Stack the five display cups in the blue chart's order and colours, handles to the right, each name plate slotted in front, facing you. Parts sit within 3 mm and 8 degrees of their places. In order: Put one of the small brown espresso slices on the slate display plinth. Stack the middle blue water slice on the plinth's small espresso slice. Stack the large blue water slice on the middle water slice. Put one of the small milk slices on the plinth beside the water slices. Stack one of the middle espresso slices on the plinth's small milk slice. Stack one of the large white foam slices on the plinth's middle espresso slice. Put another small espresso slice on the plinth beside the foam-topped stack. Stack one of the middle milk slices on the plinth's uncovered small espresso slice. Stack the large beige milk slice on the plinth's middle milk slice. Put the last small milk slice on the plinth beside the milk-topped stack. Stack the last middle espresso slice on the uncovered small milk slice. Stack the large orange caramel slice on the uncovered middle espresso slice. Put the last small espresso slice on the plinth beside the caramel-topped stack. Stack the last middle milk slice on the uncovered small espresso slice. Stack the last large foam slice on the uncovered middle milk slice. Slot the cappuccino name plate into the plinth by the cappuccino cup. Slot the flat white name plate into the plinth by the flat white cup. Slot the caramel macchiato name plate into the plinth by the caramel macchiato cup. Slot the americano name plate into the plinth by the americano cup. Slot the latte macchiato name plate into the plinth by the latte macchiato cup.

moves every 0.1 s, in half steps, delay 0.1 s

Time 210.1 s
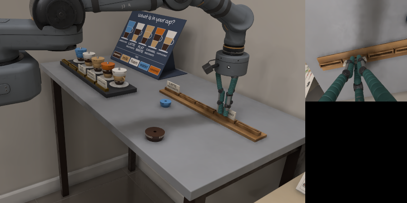C523 R564601472502600502408501540010e512508448

R500488500
R500472500
R496452503
R489438508
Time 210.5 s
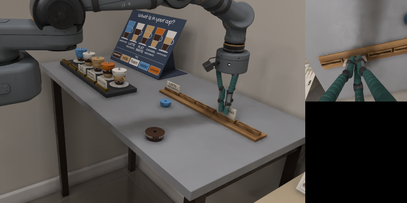C523 R565598472502600502408501540009e511506448

R467428521e475440501
R444426537
R424440549501502503500
R415458558
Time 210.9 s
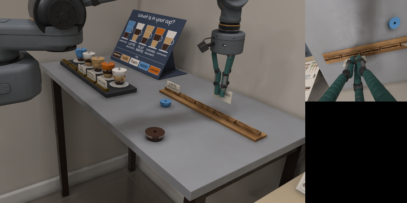C523 R558583477503600502408502540009e506492449

R410474562
R409482562500500504500
R408488563
R408492563
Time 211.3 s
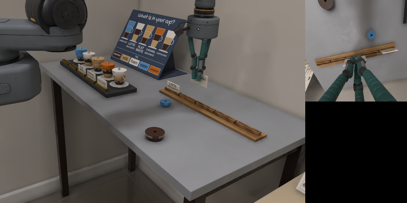C523 R539576490502600503409501541009e495481454

R409496562
R409498562501500503500
R417500559
R427500551
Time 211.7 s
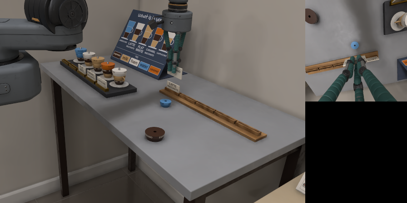C523 R519575504501600503409500541009e484475462

R449500535
R467500521
R487500509
hold
